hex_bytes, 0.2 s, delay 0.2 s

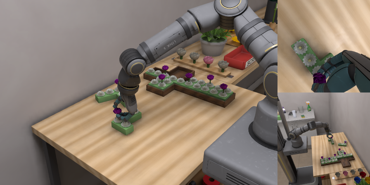R -74 579 896, -61 64 47, 51 77 -39, 18, tips 13 22 104, 18 53 106, 3 52 106. Base. Camera 647, -1 49 87, 100 1 0

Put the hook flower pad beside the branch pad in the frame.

8017CB7D2800800800FA98058237FA7FD7ED7F9800800800800800800
